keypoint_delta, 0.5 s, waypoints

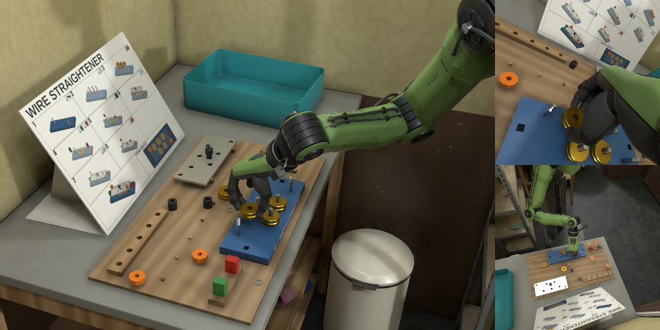R 18 736 960, 0 100 0, -80 0 59, 31, tips 15 23 124, 24 69 125, 6 69 125, -10 43 56. Base. Camera 808, 1 55 83, 100 -2 0

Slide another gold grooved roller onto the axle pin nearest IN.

R500511500490500509512500490t501512497i499493498m500494498r500499501 B500500500
